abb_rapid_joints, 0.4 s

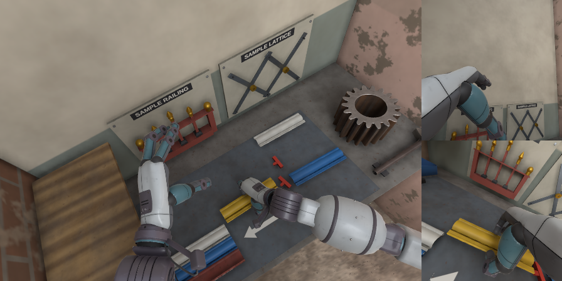R joints 37 28 -54 103 17 -61 47, 623 9 34, 1 16 -99, 97 23 4, 30, tips 23 24 136, 24 92 136, 9 56 79. L joints 28 16 0 140 26 -67 40, 612 139 527, 62 -57 -54, -75 -23 -62, 119, tips 21 14 152, 30 -130 154, 6 -130 154. Torso joints 554. Camera 333 84 1017, 52 -1 -85, -28 -95 -16
T_ROB_R: MoveAbsJ [37.2,28.5,-53.8,102.9,17.1,-61.1,47.4], vmax, fine, tool0;
T_ROB_R: g_MoveTo 29.8;
T_ROB_R: Set_thumb [23.5,23.6,135.9];
T_ROB_R: Set_index [24.4,91.8,135.8];
T_ROB_R: Set_middle [8.8,55.9,79.3];
T_ROB_L: MoveAbsJ [28.0,16.4,-0.4,140.2,25.6,-67.3,40.0], vmax, fine, tool0;
T_ROB_L: g_MoveTo 119.0;
T_ROB_L: Set_thumb [21.5,13.6,151.9];
T_ROB_L: Set_index [29.9,-129.7,153.6];
T_ROB_L: Set_middle [5.8,-130.2,154.5];
Set_torso [553.7];

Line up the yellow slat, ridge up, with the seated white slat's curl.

T_ROB_R: MoveAbsJ [36.1,27.6,-54.1,100.4,15.5,-59.1,47.3], vmax, fine, tool0;
T_ROB_R: g_MoveTo 14.6;
T_ROB_R: Set_thumb [23.8,28.3,134.6];
T_ROB_R: Set_index [24.8,87.7,134.4];
T_ROB_R: Set_middle [8.8,56.0,79.2];
T_ROB_L: MoveAbsJ [27.9,16.4,-0.4,140.3,25.6,-67.3,40.0], vmax, fine, tool0;
T_ROB_L: Set_thumb [21.3,13.5,151.9];
T_ROB_L: Set_index [29.9,-129.6,153.6];
T_ROB_L: Set_middle [5.8,-130.1,154.5];
